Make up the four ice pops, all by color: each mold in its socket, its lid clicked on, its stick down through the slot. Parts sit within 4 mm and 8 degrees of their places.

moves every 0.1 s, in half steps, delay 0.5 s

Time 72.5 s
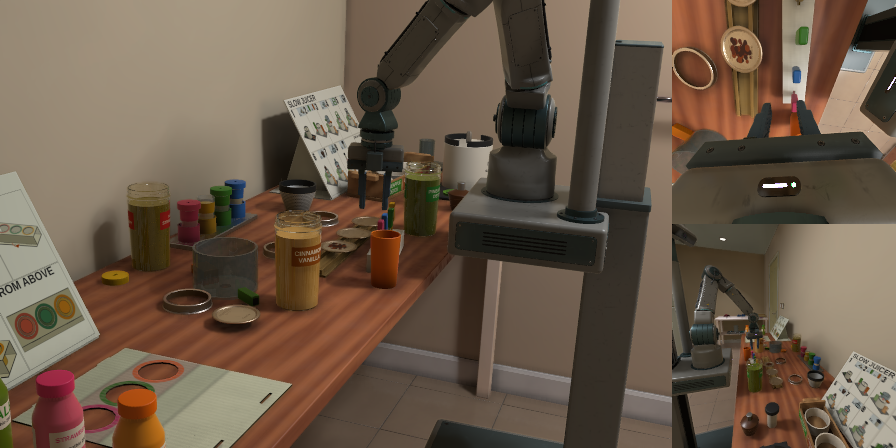C517 R525619656500600500599500485036e580496631

R502550499500504500500
R501554502
R501542502
R501522502
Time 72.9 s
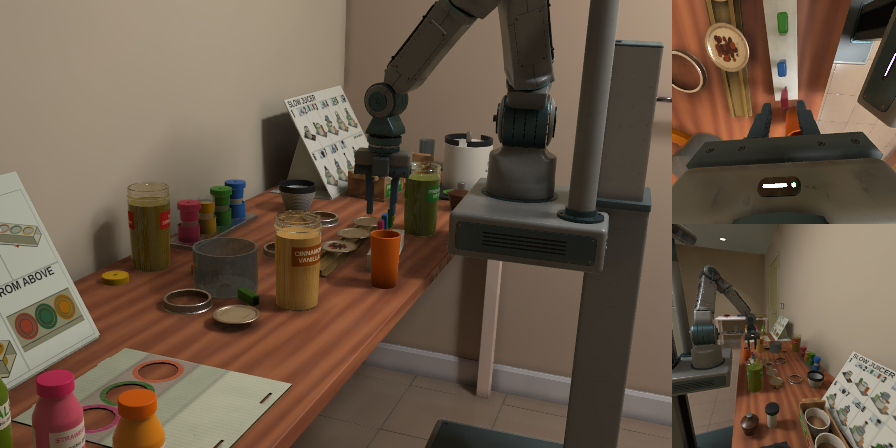C517 R528621654500600500598500479036e581497630

R500506500
hold
hold
R500500500500500500464
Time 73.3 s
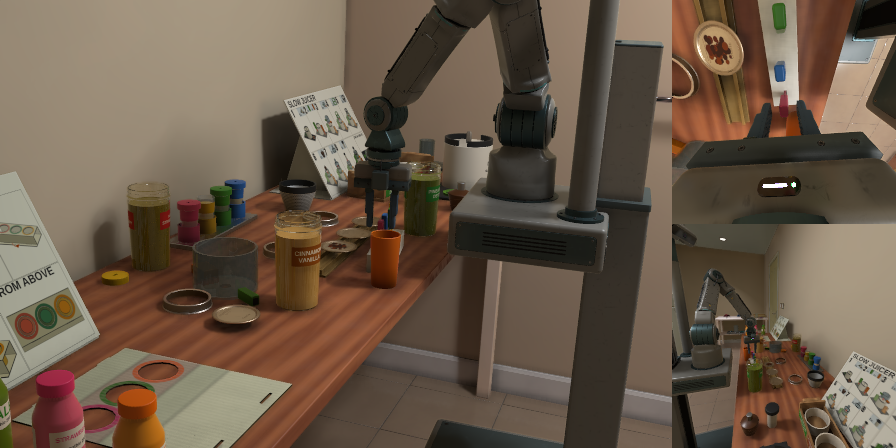C517 R528629654500600500597500478036e575500628

hold
hold
hold
R500488500
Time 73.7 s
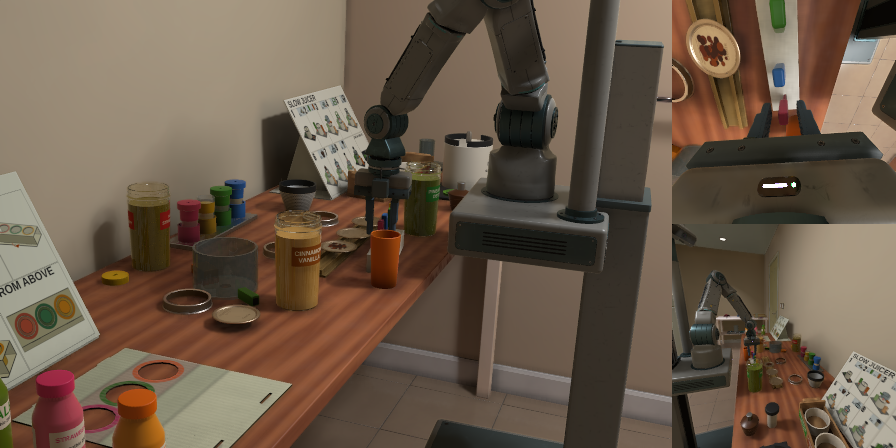C517 R528632654500600500597500478036e572502627

R500468500e529486504
R500450500e545478509
R500440500e551472514
R480440507
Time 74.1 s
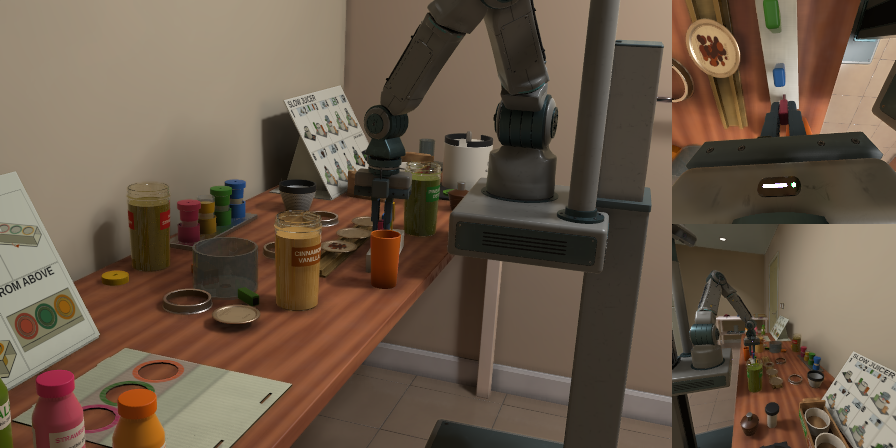C517 R528632654500600500597500478011e572502627

R446450520500502500500
R417464529500504500500
R402474533500506500500
R398480534
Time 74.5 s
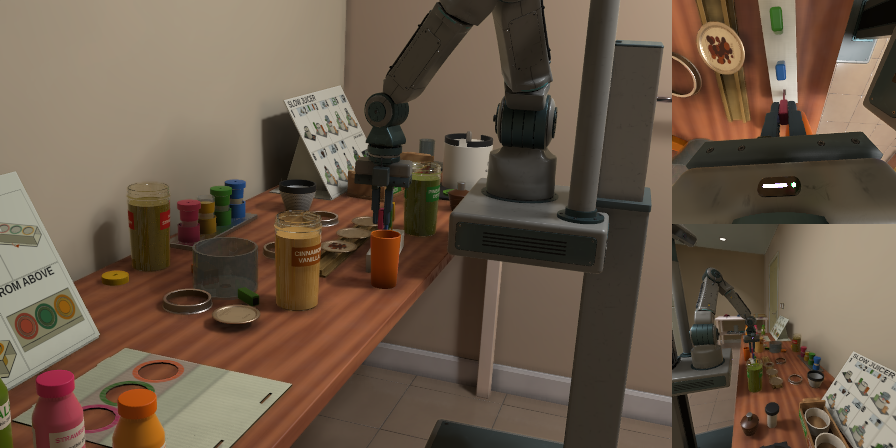C517 R528626654500600500597500478011e578499628

R395482534500504500500e425538495
R397484533500504500500e425542498
R398486534501504502500e426542505
R398486534501504502500e426540515
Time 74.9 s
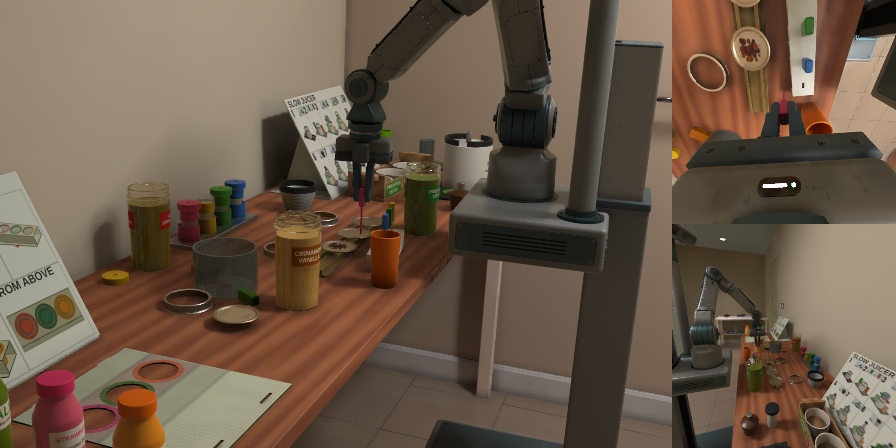C517 R518615657500600500597500476011e578497630

R398486534498504501500e426542521
R397486533498504501500
R397486533498504501500
R398486534501506502500
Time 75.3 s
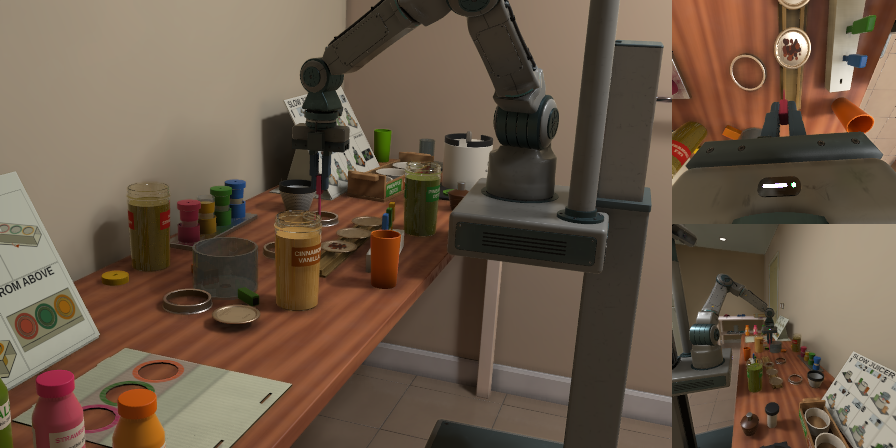C517 R493611665501600500596499473011e562505630

R398486534
R397488533498504501500
R397488533498504501500e428566564
R398490534500504503500e430572569
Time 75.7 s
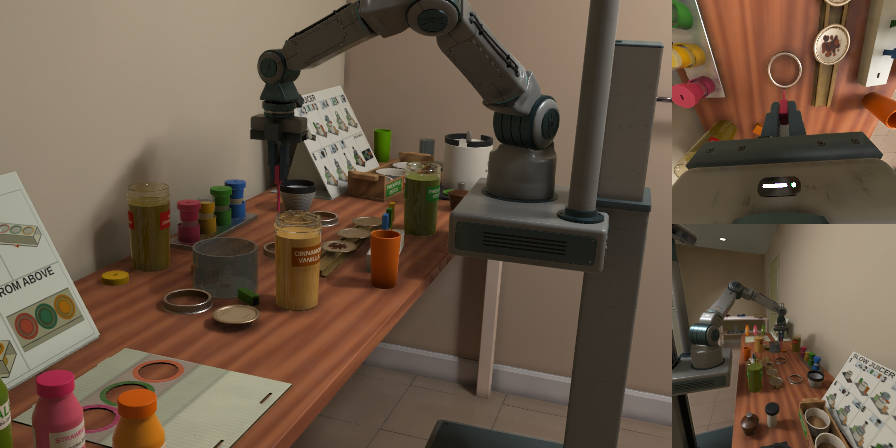C517 R471608672501600500595499470011e545515634

R402494530500504503500
R413498527498504501500
R430506523
R453510516
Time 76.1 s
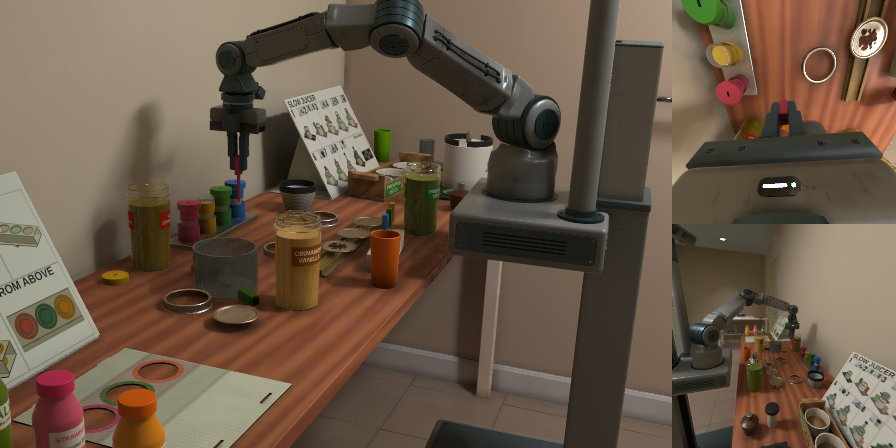C517 R449605679501600500594499466011e530526644

R477510507500502503500
hold
hold
hold
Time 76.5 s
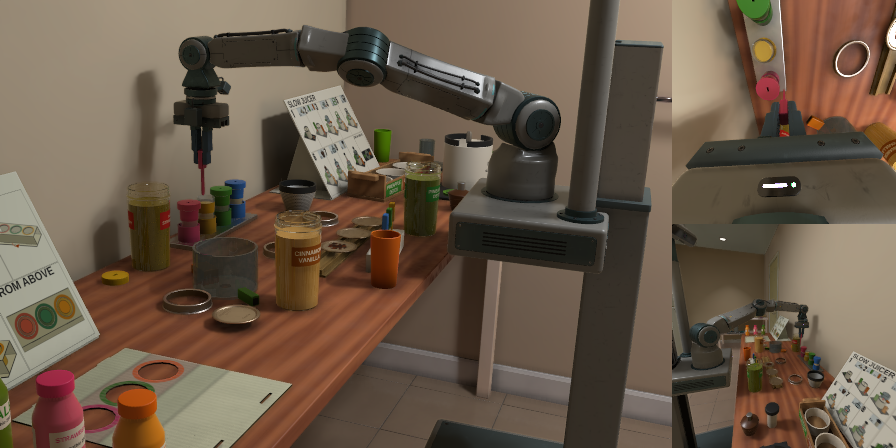C517 R429604686501600500593499464011e516542662

R500500500
hold
R497500503
R490504506
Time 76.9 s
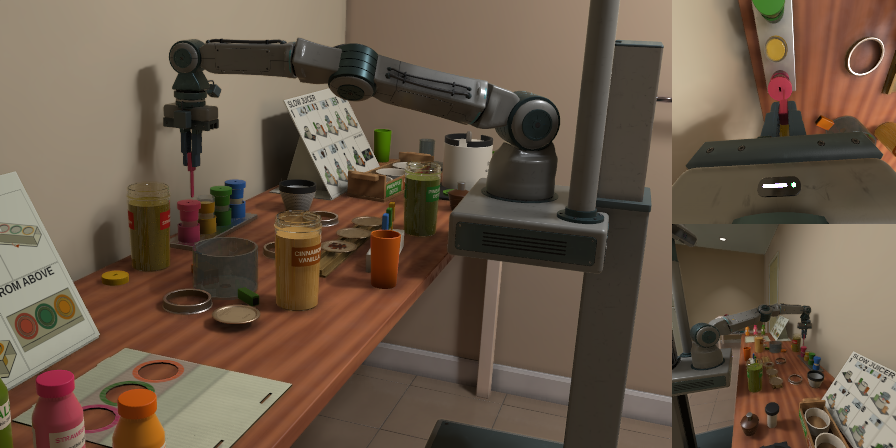C517 R425606687500600500593500463011e511551673

R488508508
R494512505
R498514501
R502518499
R500518500
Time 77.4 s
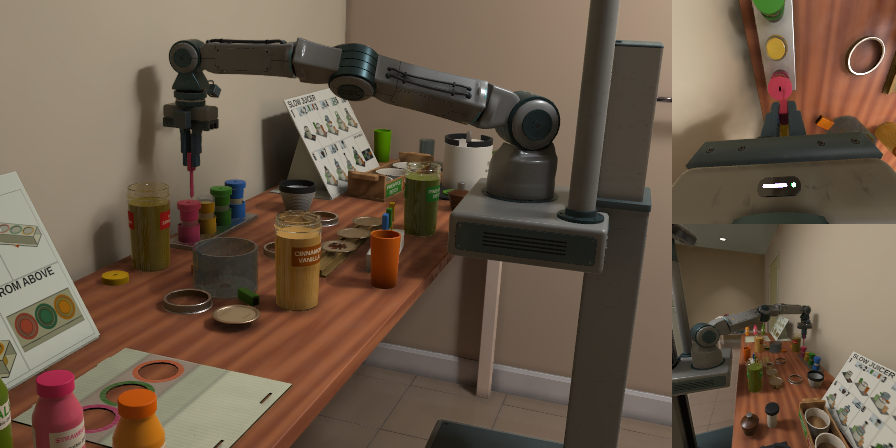C517 R424606687500600500593500463011e511551673

hold
hold
hold
hold
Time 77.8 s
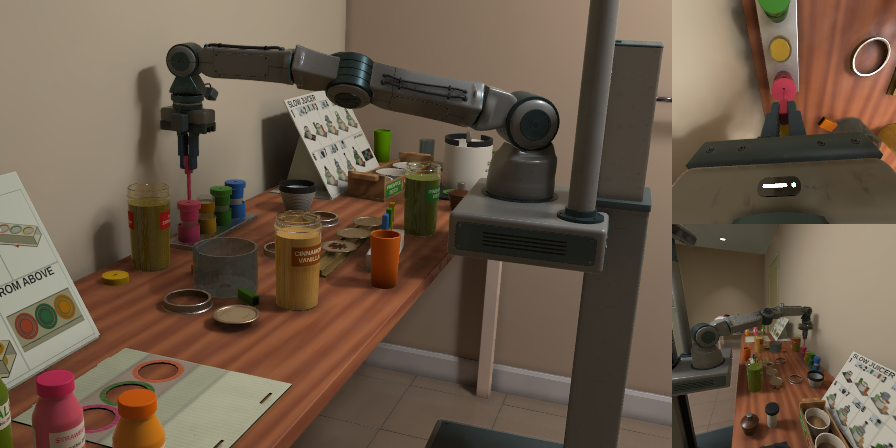C517 R423608688500600500593500463011e510556678

R500522500
R500544500
R500556500
R500554500
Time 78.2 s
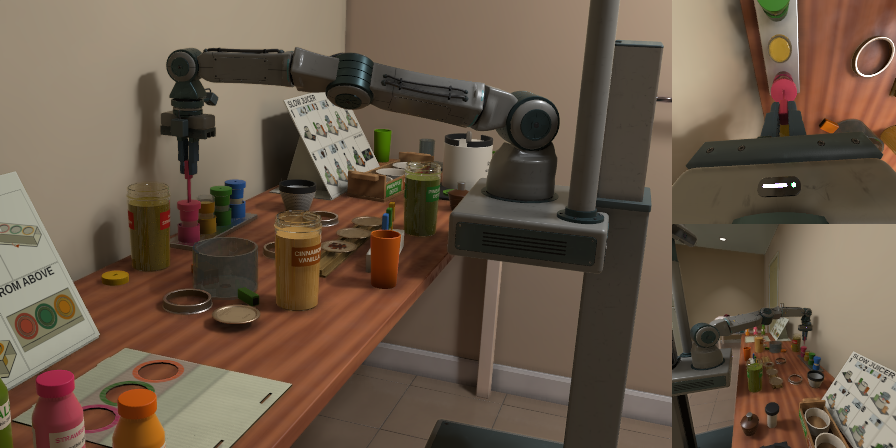C517 R423610688500600500593500463011e510556676

R501544502
R500530500
R500512500
hold
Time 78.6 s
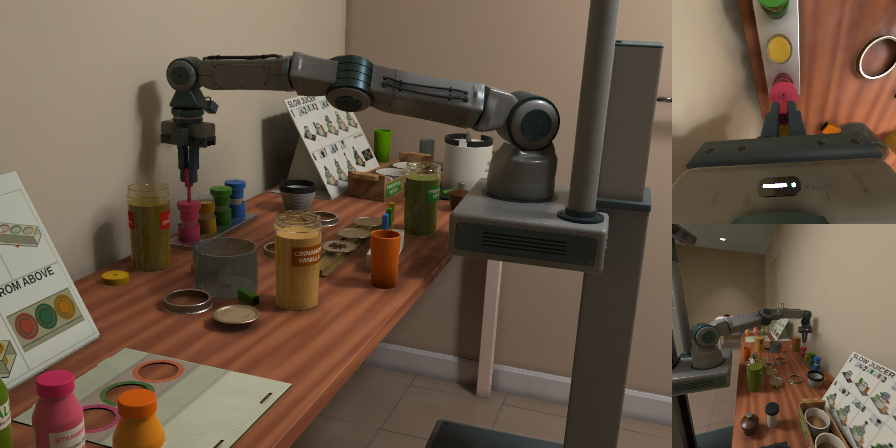C517 R423616688500600500593500463011e510557675

R500508500
hold
hold
hold
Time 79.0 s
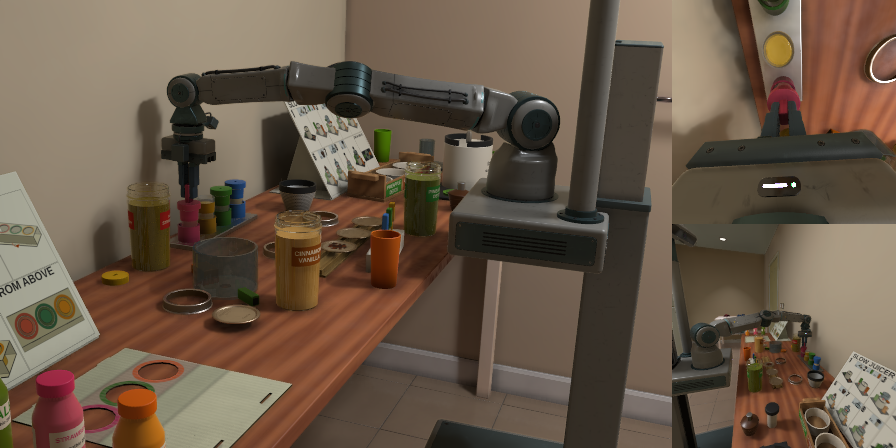C517 R423624688500600500593500463011e510560673

hold
hold
R500508500499500498517
hold
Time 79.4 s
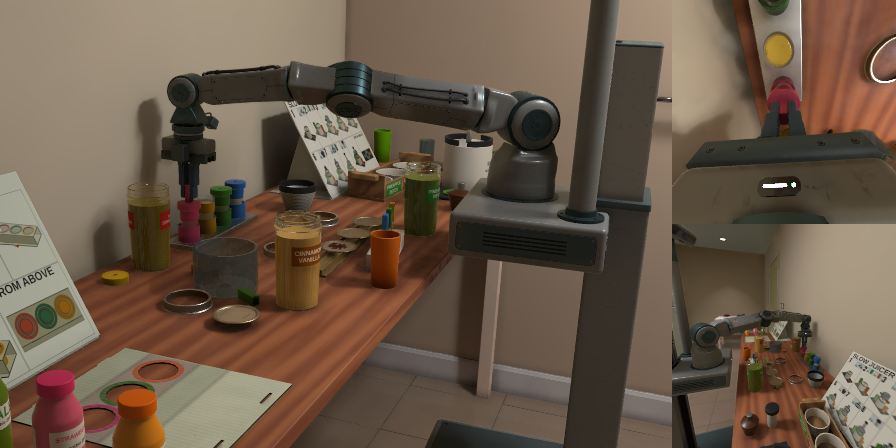C517 R423624688499600500593501463011e510560673

hold
hold
R501476502
R501442502
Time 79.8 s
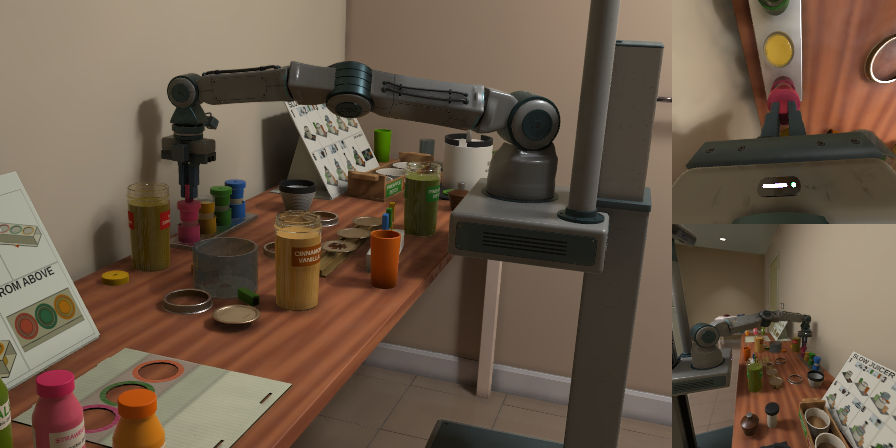C517 R423624688500600500593500463014e510560673

R512430498501500502508
R532454494500498500500e520438441
R546480487
R552490487502498499500
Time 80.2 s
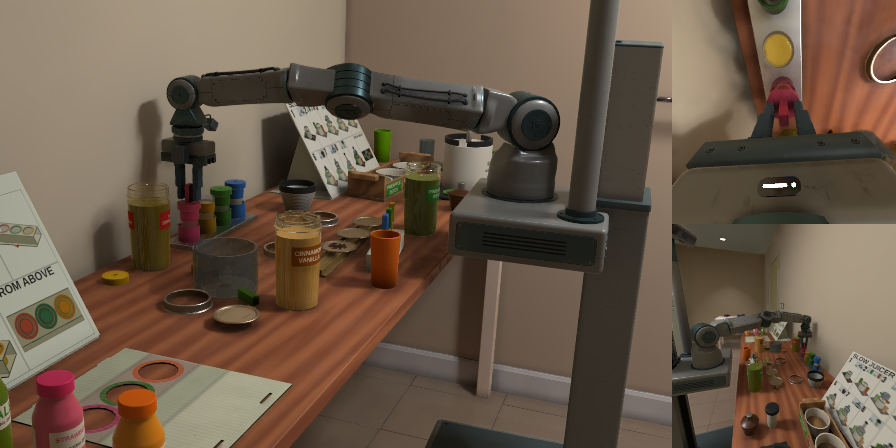C517 R423625688500600500593500463028e509561674

R571492487502496499500
R595496482500496500500
R608500476500496500500
R611504476502496499500e567430430
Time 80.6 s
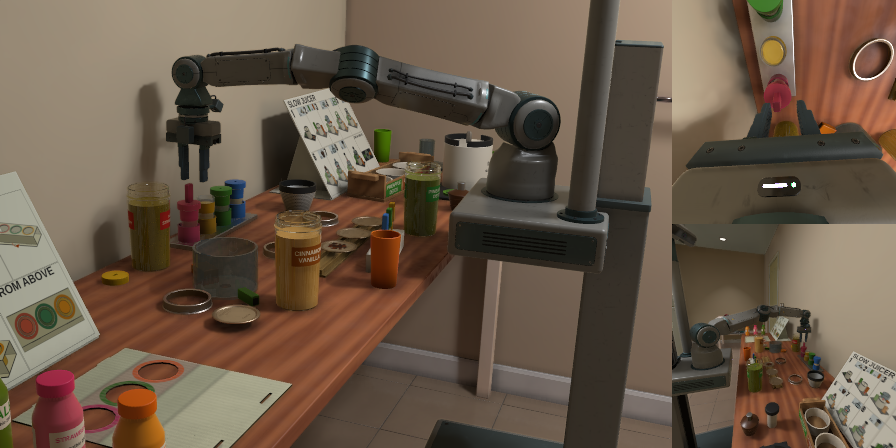C517 R427614687500600499593500464036e512552668

R609506481502496499500e566438442
R608506479502496499500e568442453
R610506478502496499500e568444463
R610506478500496497500e568446469
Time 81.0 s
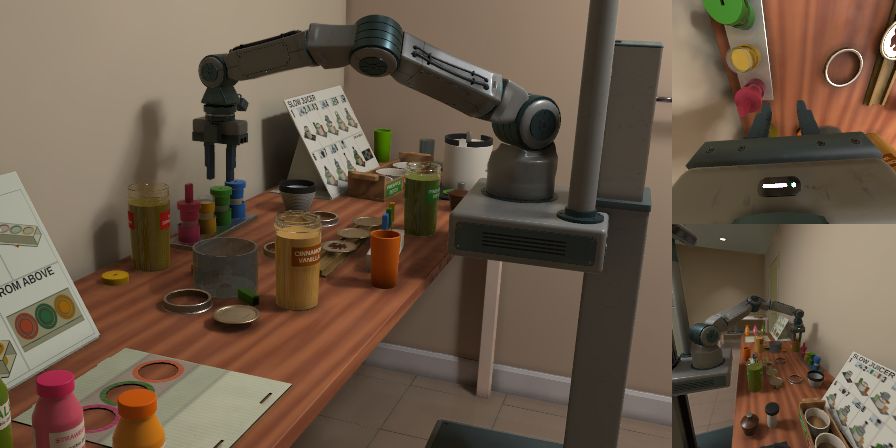C517 R444612684499600499594500466036e521536652

R610506478499496498500e569448476
R608506479500496500500
R608506479502496499500
R607506478502496499500
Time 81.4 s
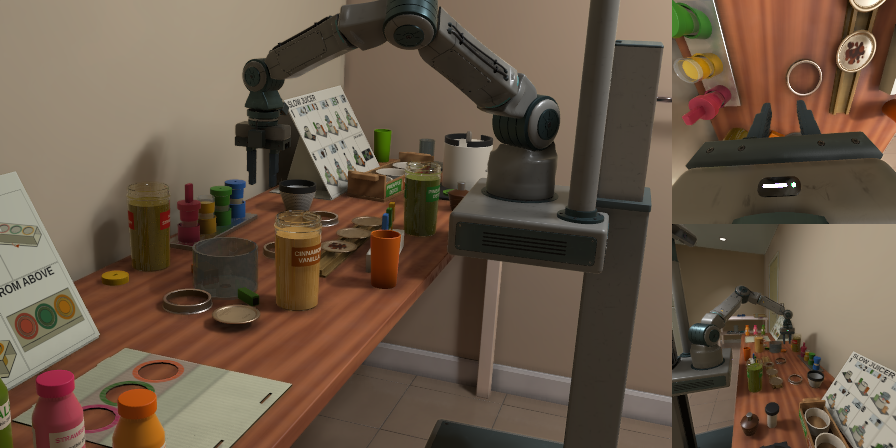C517 R467614679499600500595501469036e536522639

R607508478499496498500e571458495
R608510479499496498500e571460500
R607512478502496499500
R604514477502496499500
